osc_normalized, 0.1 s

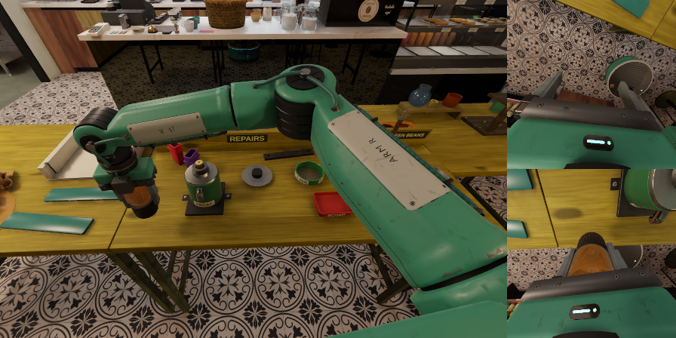R 519 207 133, -1 0 -100, 1 -100 0, 57. L 379 571 274, 0 0 -100, 0 -100 0, 110. Base. Head -10 44. Camera 135 -10 576, 71 -13 -70, -17 -99 0

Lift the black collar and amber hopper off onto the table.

[-0.006, -0.003, -0.116, -0.004, -0.002, -0.104, 0.06, 0.000, 0.000, 0.000, 0.000, 0.000, 0.000, -1.00, 0.000, 0.000, 0.000, 0.000, 0.000]
